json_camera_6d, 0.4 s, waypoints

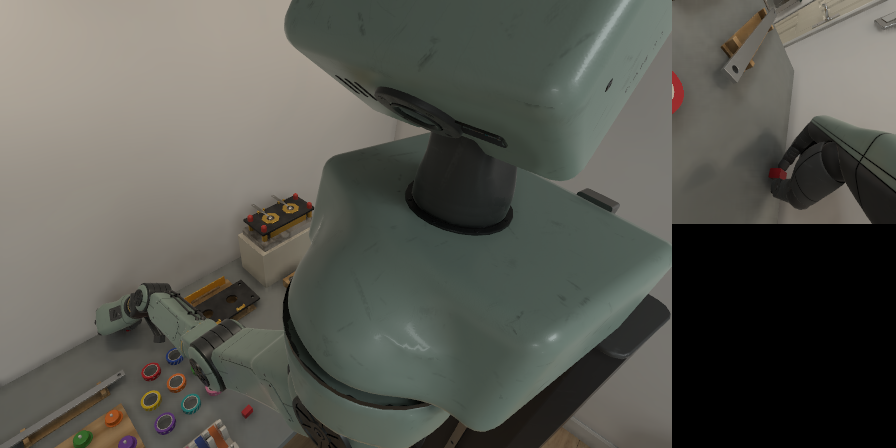R -613 294 1051, -25 32 92, -93 19 -32, 5, tips 20 39 149, 21 74 150, 8 53 89, -13 48 80. Base. Camera 931, 5 -79 -62
{"arm": {"position": [-0.613, 0.294, 1.051], "rotation": [0.269, 0.931, -0.248, -0.931, 0.185, -0.315], "gripper": 0.005, "thumb": [0.020, 0.039, 0.149], "index": [0.021, 0.074, 0.150], "middle": [0.008, 0.053, 0.089], "ring": [-0.013, 0.048, 0.080]}, "base": [0.000, 0.000, 0.000]}

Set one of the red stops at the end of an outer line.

{"arm": {"position": [-0.613, 0.294, 1.051], "rotation": [0.267, 0.931, -0.248, -0.932, 0.184, -0.313], "gripper": 0.000, "thumb": [0.020, 0.047, 0.147], "index": [0.022, 0.066, 0.148], "middle": [0.008, 0.053, 0.087], "ring": [-0.013, 0.048, 0.078]}, "base": [0.000, 0.000, 0.000]}
